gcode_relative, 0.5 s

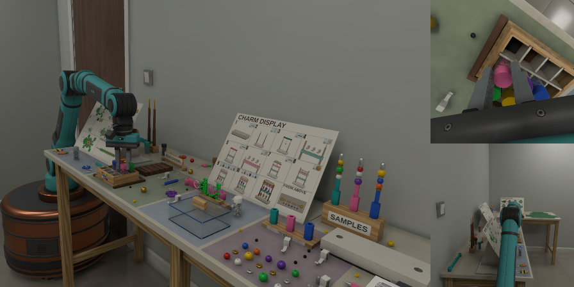R 927 -210 867, 0 0 -100, -81 -59 0, 24. Base. Camera 1850 -911 1233, -57 79 -23, 80 60 5

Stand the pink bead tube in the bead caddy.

G91 G1 X0.1 Y0.0 Z-0.6 A0.0 B0.0 C0.0 S39.1
